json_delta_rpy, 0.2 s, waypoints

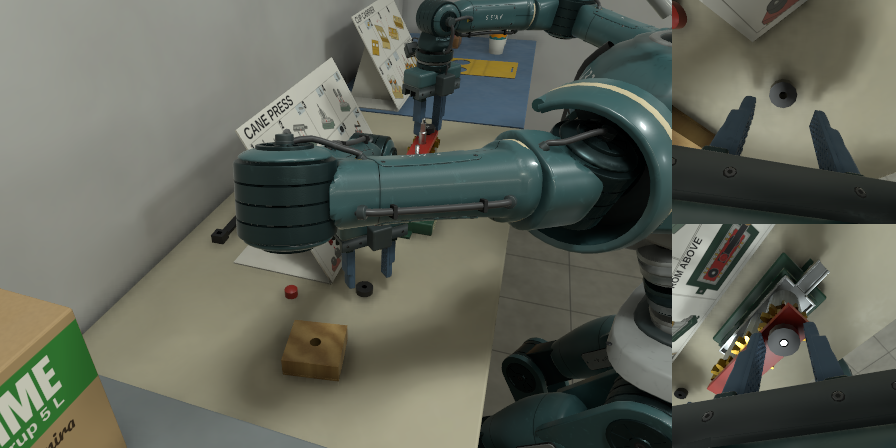R 453 -75 164, 1 0 -100, -15 -99 0, 39. L 318 251 47, -1 0 -100, -36 -93 0, 55. Base. Camera -116 742 570, 60 -58 -55, -71 -71 -2

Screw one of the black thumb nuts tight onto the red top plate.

{"right": {"position": {"x": 0.1, "y": 0.2, "z": 0.3}, "rotation": {"roll": -0.2, "pitch": 0.2, "yaw": 26.3}}, "left": {"position": {"x": 0.1, "y": 0.0, "z": -0.2}}, "base": {"forward": 0.1, "left": -0.1, "turn_left": 0.0}}
